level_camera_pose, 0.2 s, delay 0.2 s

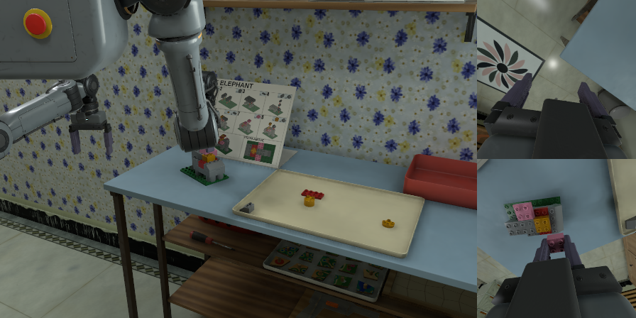R -111 499 1319, 0 100 0, 67 0 -74, 30. L -466 496 1295, 0 100 0, 100 0 -8, 94. Base. Camera 626, 0 38 92, 100 1 0
R472625580500600500567500426030 L383624574500600500600500492094 B500500500

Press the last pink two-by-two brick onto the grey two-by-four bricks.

R462627590500600500563500422000
